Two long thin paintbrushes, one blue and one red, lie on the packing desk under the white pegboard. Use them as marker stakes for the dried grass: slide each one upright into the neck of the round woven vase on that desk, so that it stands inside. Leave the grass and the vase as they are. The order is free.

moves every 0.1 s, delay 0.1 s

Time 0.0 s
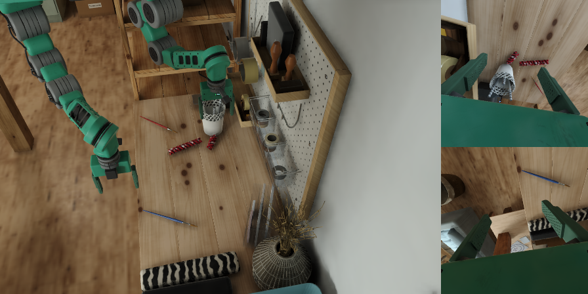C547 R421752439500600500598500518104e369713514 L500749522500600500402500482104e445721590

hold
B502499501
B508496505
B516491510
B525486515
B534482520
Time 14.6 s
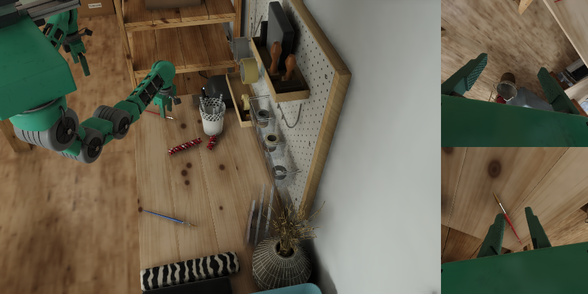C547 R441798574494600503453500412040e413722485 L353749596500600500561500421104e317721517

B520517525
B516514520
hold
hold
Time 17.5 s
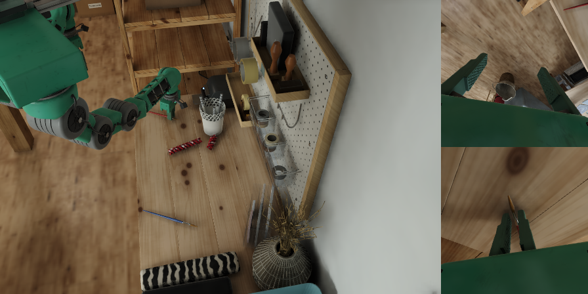C547 R445813582493600502462499408015e417723496 L348749604500600500565500424104e317721522

hold
hold
R500501500500500500485
hold
hold
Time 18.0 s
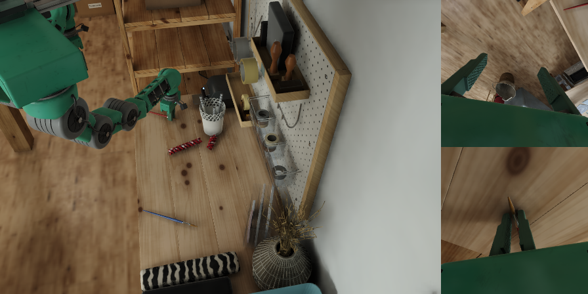C547 R445813582494600502462500408014e417723496 L348749604500600500565500424104e317721522

hold
hold
hold
hold
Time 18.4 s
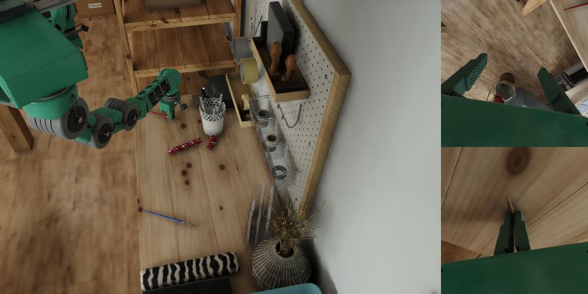C547 R445813582494600502462500408006e417723496 L348749604500600500565500424104e317721522

hold
R500493500
R500485500
R500473500
R500465500
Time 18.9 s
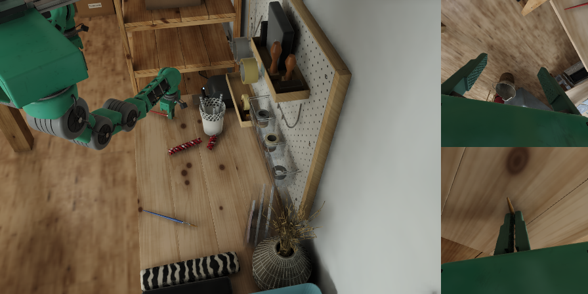C547 R445809582494600503461500408006e417724494 L348749604500600500565500424104e317721522

R500458500
R500455500
R500456500
R500460500
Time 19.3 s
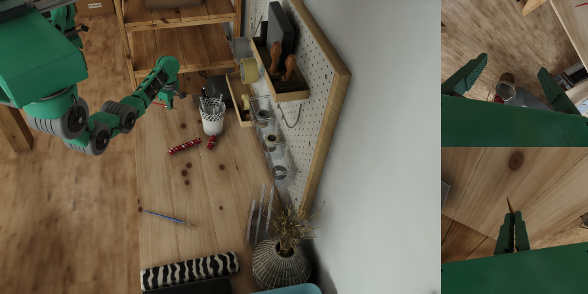C547 R445790582494600503461500408006e416722492 L348749604500600500565500424104e317721522

R500469500
R500479500
R500490500
hold
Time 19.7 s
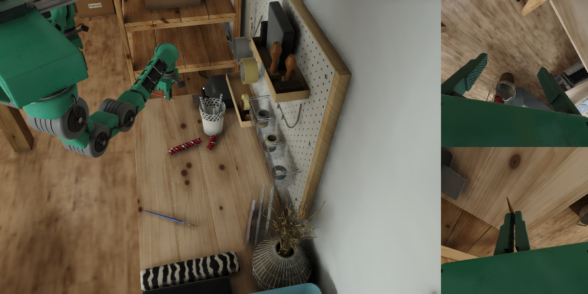C547 R445781582494600502462500408006e416720492 L348749604500600500565500424104e317721522

hold
hold
hold
B497498498
B487491494
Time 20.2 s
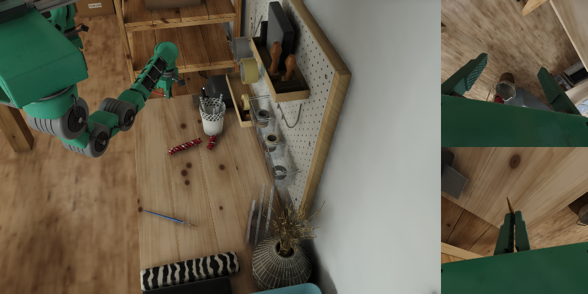C547 R445781582494600502462500408006e416720492 L348749604500600500565500424104e317721522

B473482489
R499501497 B461474483
B454470480
B452469479
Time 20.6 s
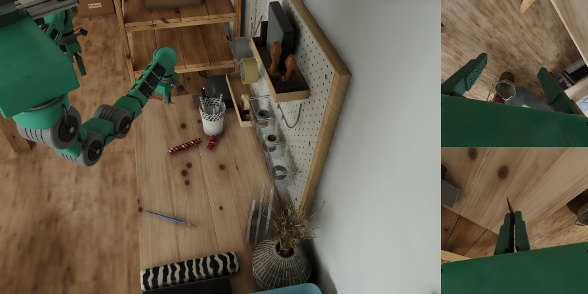C547 R445781566494600502458499409006e411720474 L349749591500600500562500422104e314721508

B457472482
B466477485
B480486491
hold
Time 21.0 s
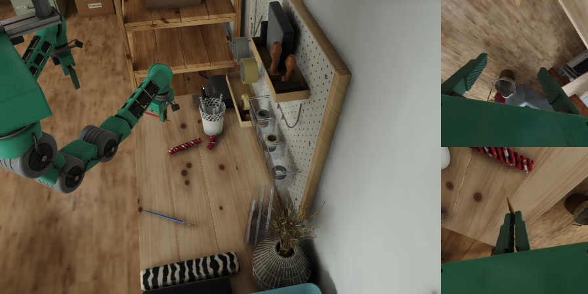C547 R443781542494600503454500411006e406720454 L348749572500600500558500419104e310721493

hold
hold
hold
hold
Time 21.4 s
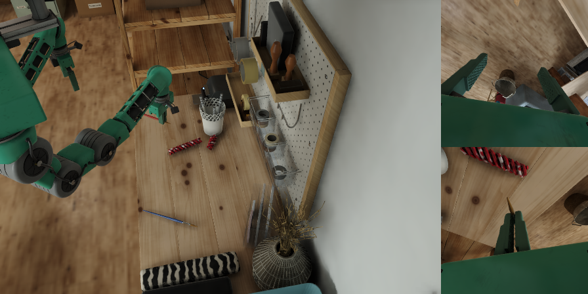C547 R443781542494600503454500411006e406720455 L349749572500600500558500419104e310721493

hold
R500494500
R502487497500500499500
R507478490498500497500
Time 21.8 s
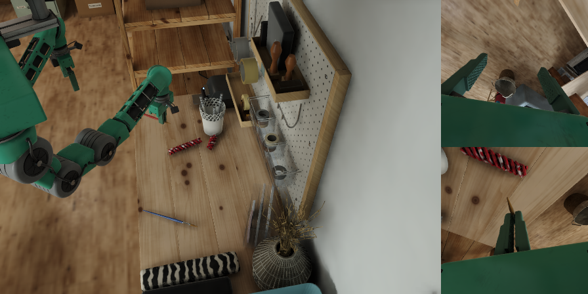C547 R444777541495600503454500411006e406720454 L348749572500600500558500419104e310721493

R513474479497500495500
R521474467495499491500
R527478456493499488500
R531480450492499486500
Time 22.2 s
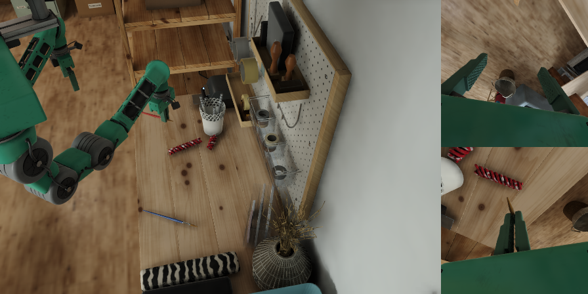C547 R451769530506600498454500411006e404720448 L348749572500600500558500419104e310721493

R533479448492500486500
R533480448491500486500
R532479449491499485500
R532479448491499485500
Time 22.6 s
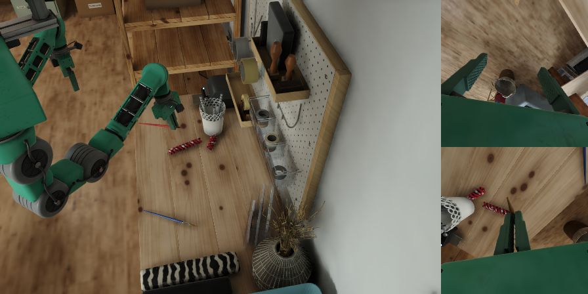C547 R464760509525596488455500411006e401722438 L349749572500600500558500419104e310721493

R532479447492499485500e490502474
R533478448492500485500e490502474
R533478449492500485500e490503475
R532478449492499485500e490506476
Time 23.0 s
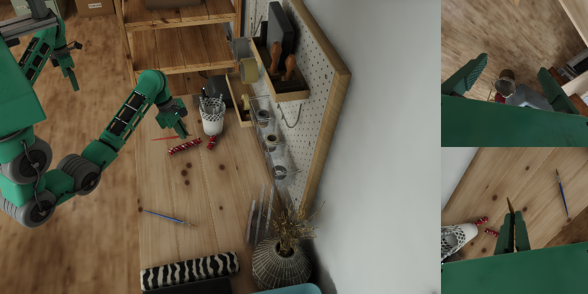C547 R476751489544587479456500410006e397723427 L348749572500600500558500419104e310721493

R532477449492499485500e489507476
R532477448492500485500e489508477
R532477449492500485500e489508478
R531477450493499485500e488507479
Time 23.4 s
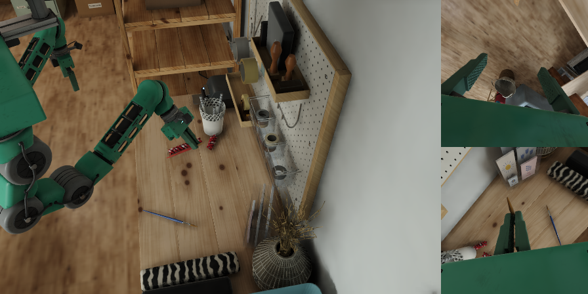C547 R489742468560574471457500410006e393726418 L348749572500600500558500419104e310721493

R531476450493499485500
R531475449493500485500
R531476450492500485500
R530476450493499485500
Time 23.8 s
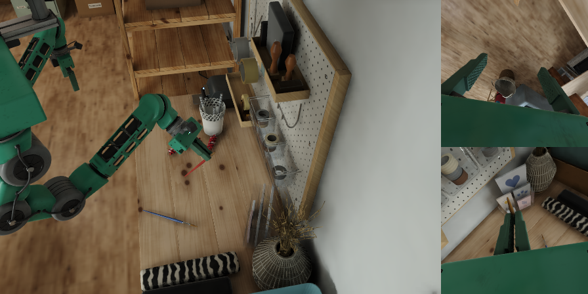C547 R502732448574557465458500409006e389729411 L348749572500600500558500419104e310721493

R529477451493499485500
R529475450493499484500
R530475451493499484500
R529475451493499485500
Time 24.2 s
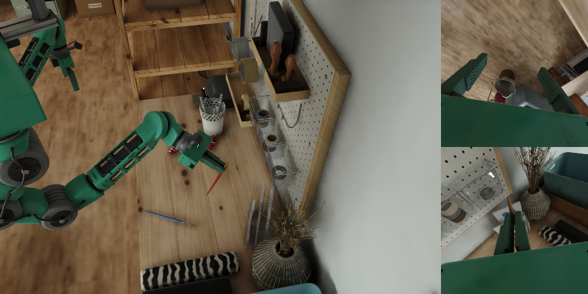C547 R515721425586535462459500409006e384732406 L348749572500600500558500419104e310721493

R529475451493500485500
R528475452493500485500e497504498
R528476453493499485500e499503499
R526481461492498485500
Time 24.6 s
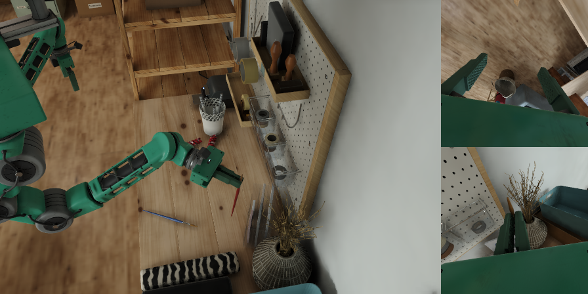C547 R525712408590516460459499409006e383734405 L348749572500600500558500419104e310721493

R525486470490498486500
R522495487488498487500
R519502501485498488500
R517509512483498489500
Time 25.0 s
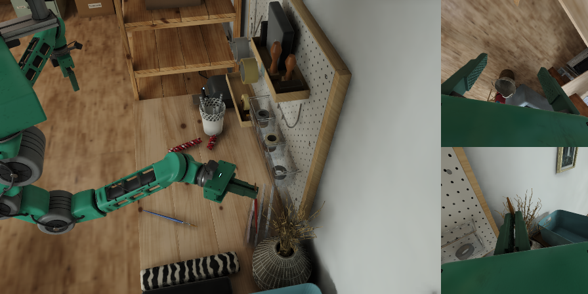C547 R534709401592493462461491408006e386738406 L349749572500600500558500419104e310721493

R516510516483498490500
R513509514486498492500
R510508510490498494500
R506505505494499496500
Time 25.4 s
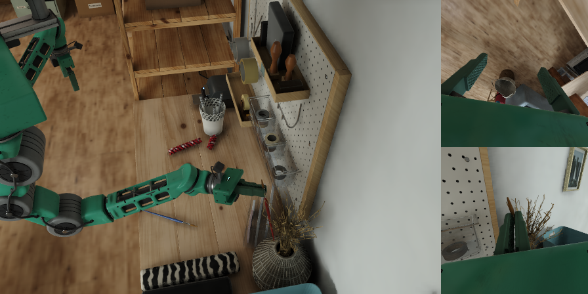C547 R540713407591475467462478410006e390742407 L348749572500600500558500419104e310721493

R503504502
R501502500499500499500
hold
hold
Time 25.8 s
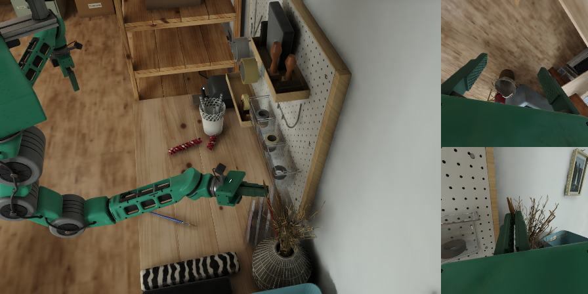C547 R540714407591472468462476411006e391743407 L348749572500600500558500419104e310721493

hold
hold
R500503499
R501507499
R504513497500500502500
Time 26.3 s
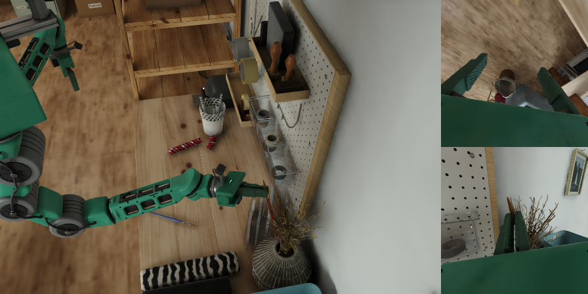C547 R540715407591473468462476411006e391743407 L348749572500600500558500419104e310721493

R508517495499501503500
R512522493499501505500
R514526492499501506500
R514528489500502506500
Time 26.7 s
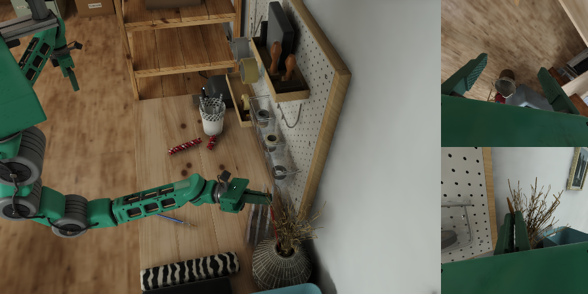C547 R545724404592478467462473412006e394743407 L348749572500600500558500419104e310721493

R513530487501502506500
R511532486502502506500
R509533486503501505500
R507532486504501503500
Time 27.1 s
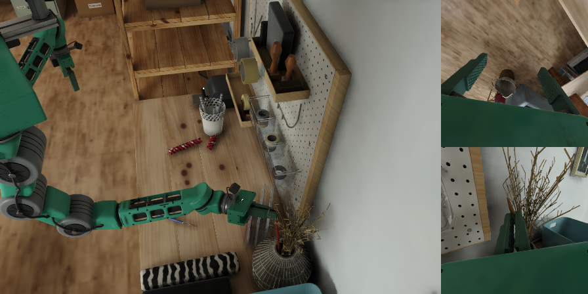C547 R549736399592485465462472412006e397744407 L348749572500600500558500419104e310721493

R505532485505501502500
R504531486507501501500
R503530487508501501500
R502526489507501501500
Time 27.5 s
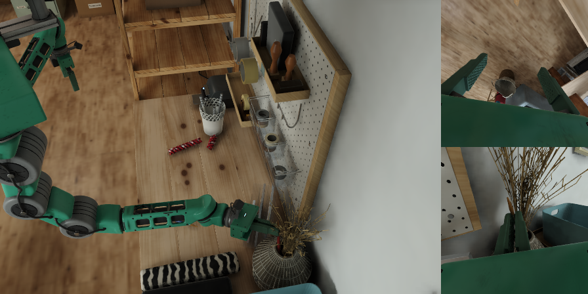C547 R551750393592491462461480410006e399745407 L349749572500600500558500419104e310721493

R502521492506501501500
R502514495
R501510497502500500510
R500505499501500500508
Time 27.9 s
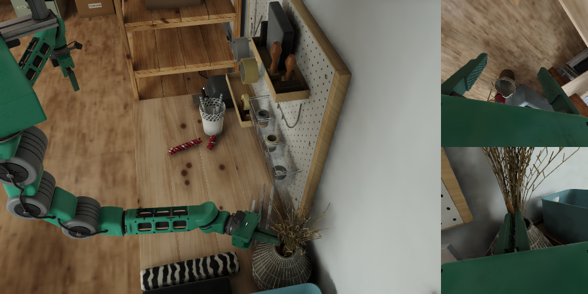C547 R552755391592493461461484409006e401745406 L348749572500600500558500419104e310721493

hold
hold
hold
hold
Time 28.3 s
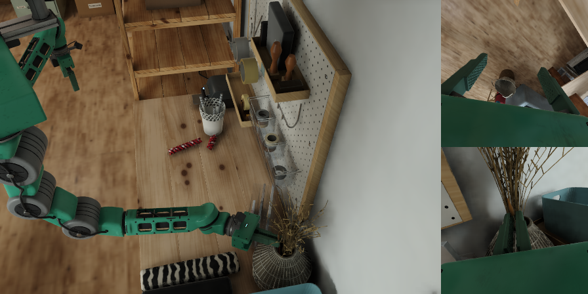C547 R552756391592493461461484409014e401746406 L348749572500600500558500419104e310721493

hold
hold
R495499501
R489498504
R479494509
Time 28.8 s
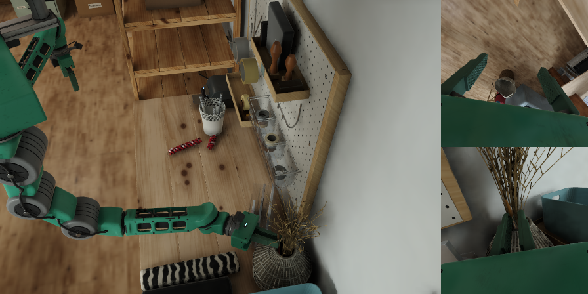C547 R550756391592493461461484409014e399746406 L349749572500600500558500419104e310721493

R470490513500500501526
R465488516501500503500
R466491516503500505500
R473498515505501509500
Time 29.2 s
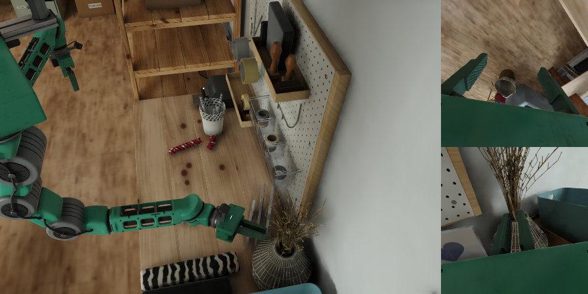C547 R537752397592498461461485409018e386745405 L348749572500600500558500419104e310721493

R478507513507501514500
R482514513508501517500
R482518513509501518500
R483519513509501518500
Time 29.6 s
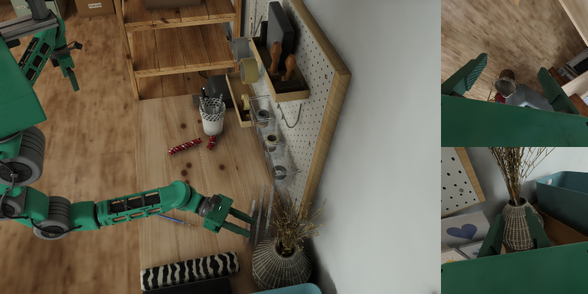C547 R529756402589522461463486408040e380741404 L348749572500600500558500419104e310721493

R482518513509501518500
R482517514509500519500
R481517514509500519500
R480517514509501519500
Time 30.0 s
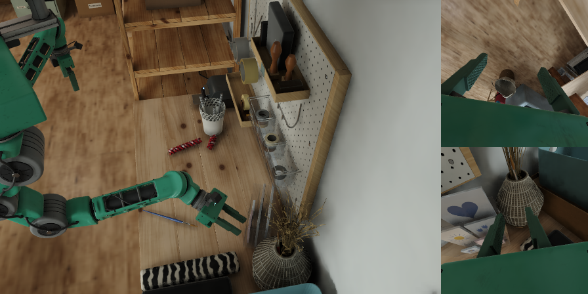C547 R521763408580548465466489407040e380738404 L348749572500600500558500419104e310721493

R480518514508501518500
R480517514508501518500
R480517514508501519500
R480516514509501519500e510490503 Le500501500
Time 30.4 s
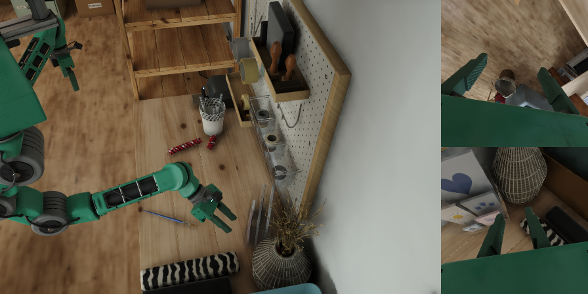C547 R513770414565570470467491406040e382735405 L348749572500600500558500419104e310721493

R479516515509501519500
R478516514509501519500
R478515514508501519500
R479513514508501518500
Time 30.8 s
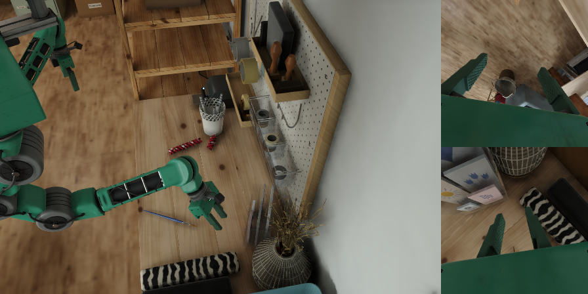C547 R504777419544587479468493405040e386732406 L348749572500600500558500419104e310721493

R478514515508501519500
R478514515508501519500
R478513515508501519500
R478512515508501518500
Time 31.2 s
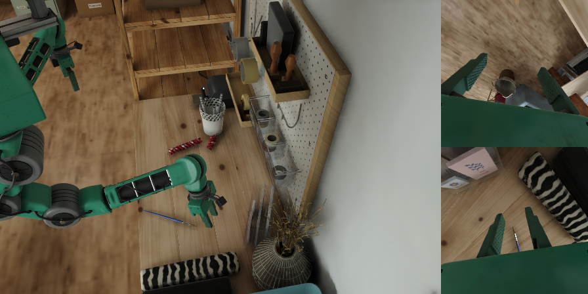C547 R495782426519598489468496405040e392730407 L348749572500600500558500419104e310721493

R477513515508501518500
R477512515508501519500
R477511515509501519500
R478510515508501519500
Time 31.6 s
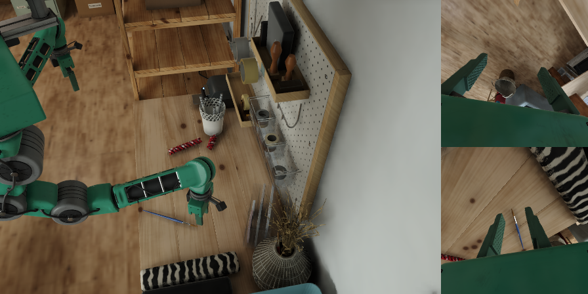C547 R486787432494600500468498405040e398728409 L349749572500600500558500419104e310721493

R478511514508501518500
R481513513507501516500
R484516510506501513500
R489518507503501509500
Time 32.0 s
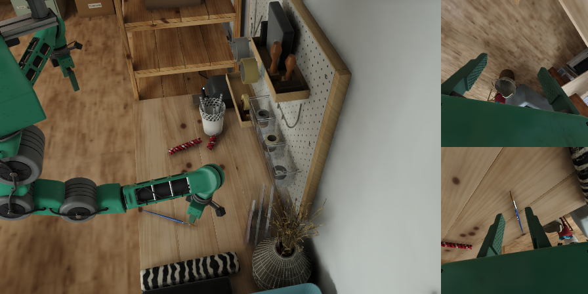C547 R478792437472595510467500406040e404727410 L349749572500600500558500419104e310721493

R494517504
R498512501501500501500
R500506500
hold
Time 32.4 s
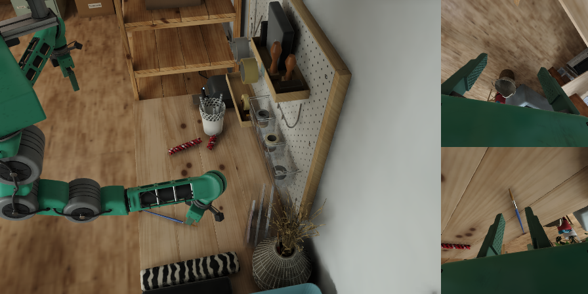C547 R477798438468594512466500406040e405728410 L348749572500600500558500419104e310721493

R501500500500500500500
hold
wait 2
R498504501500500500475e498507500
R496510501e497509500
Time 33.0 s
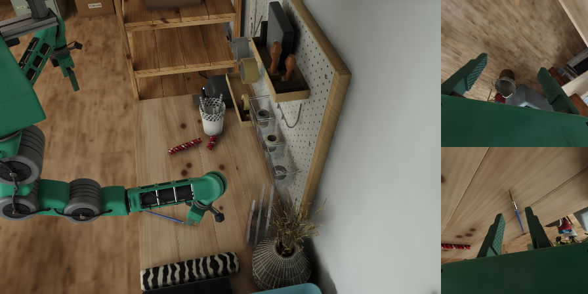C547 R477798438468594512466500406040e405729410 L349749572500600500558500419104e310721493

R494518502e496509500
R493521503
R492523503
R492522502
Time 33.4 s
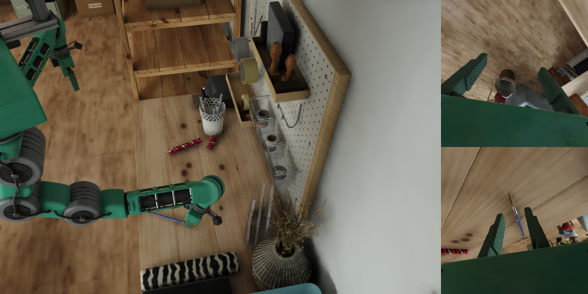C547 R474806439468594512466500406031e403732410 L348749572500600500558500419104e310722493

R494517502
R496512502
R498508501
R498506500
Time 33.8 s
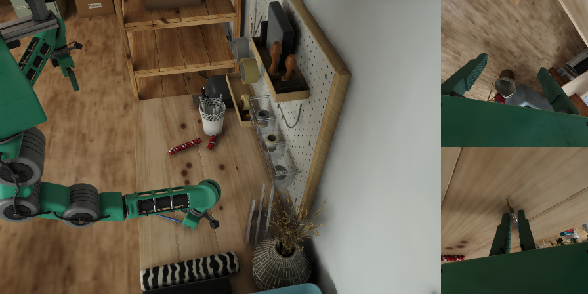C547 R472812440468594512466500406015e402734410 L348749572500600500558500419104e310722493

hold
hold
hold
R500500500500500500485
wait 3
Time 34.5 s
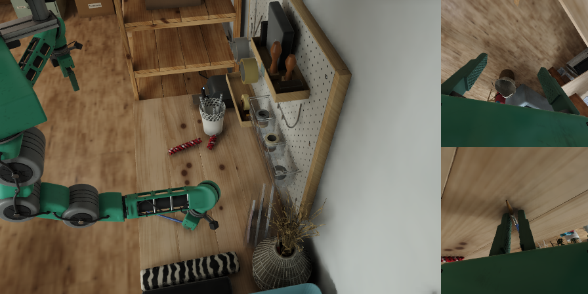C547 R472812440468594512466500406011e402734410 L348749572500600500558500419104e310722493

hold
hold
hold
hold
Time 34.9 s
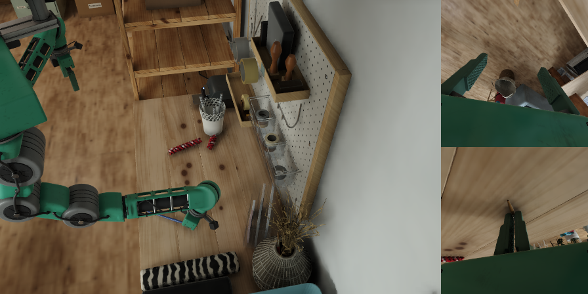C547 R472812440468594512466500406005e402734410 L348749572500600500558500419104e310722493

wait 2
R500494500
R501486499499500499500
R506475496498500496500
R510468493497500493500
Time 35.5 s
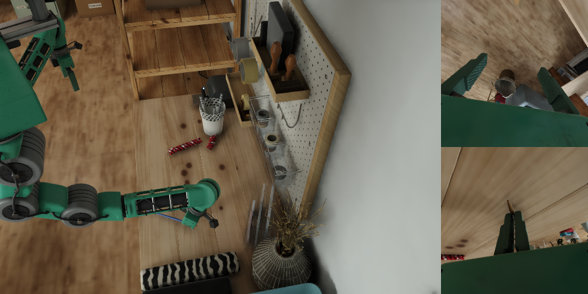C547 R472807439470595511466500406005e401733409 L348749572500600500558500419104e310722493

R517463487496499488500
R521462483495499484500
R525462480494499482500
R526461480493499482500
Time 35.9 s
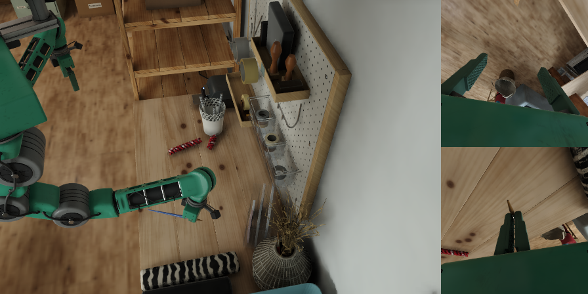C547 R481792433490599504467501406005e395731408 L348749572500600500558500419104e310722493

R526461480493499482500
R526461481493499481500
R526461480493499481500
R526460481493499481500e489497497
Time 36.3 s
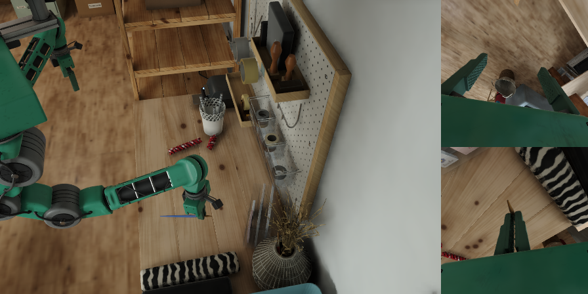C547 R493774424520598494469500405005e390730407 L348749572500600500558500419104e310722493

R526459480493499481500e489498497
R525459481494499481500e490499498
R526458480494499480500e491501498
R526458480494499480500
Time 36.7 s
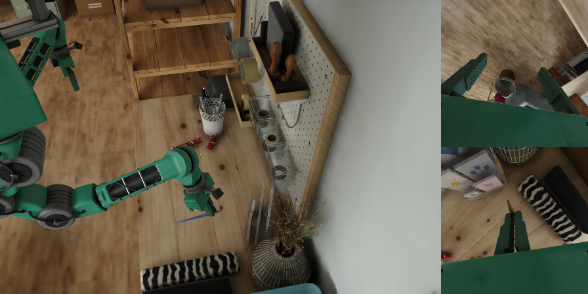C547 R502759417542590487470500404005e387730406 L348749572500600500558500419104e310722493

R525457480494500480500
R525457481494500481500
R525456481494499480500
R524456482494499480500
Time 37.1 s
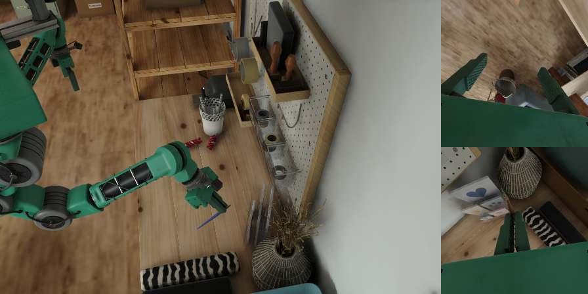C547 R513739408567571480472500404005e385731405 L349749572500600500558500419104e310722493

R523456482494499480500
R524455482494499480500
R524455481494499481500
R523456482494499480500
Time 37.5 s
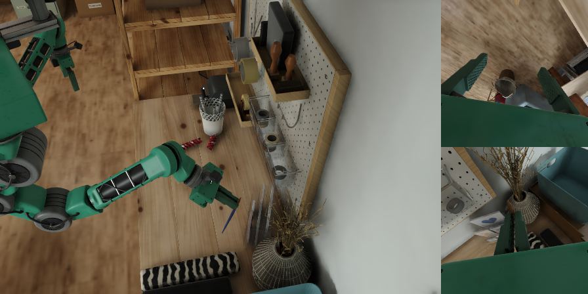C547 R521723402582552477473500404005e386733405 L348749572500600500558500419104e310722493

R520461483494499480500
R517470486494499480500
R513485490493500481500
R509498494493500481500
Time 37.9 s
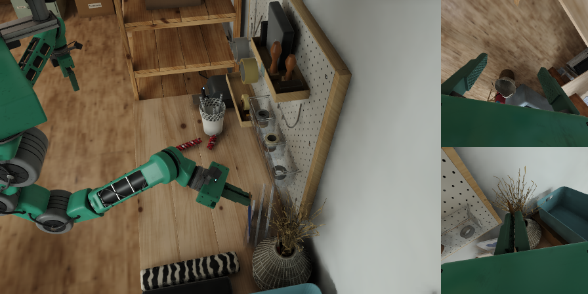C547 R529711396593526474473499404005e385736405 L349749572500600500558500419104e310722493

R506507496493500481500
R504509497493499481500
R504510499494499484500
R503509500495499488500
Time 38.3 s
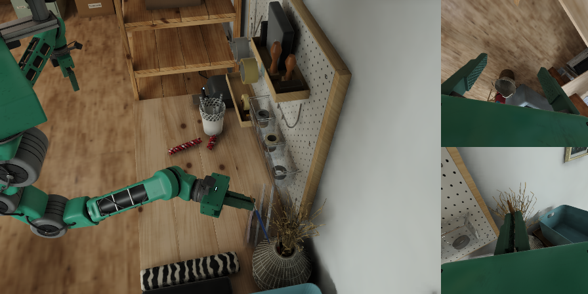C547 R531714394596500474474497404005e380741404 L348749572500600500558500419104e310722493

R502506500497500493500
R501504499
hold
hold
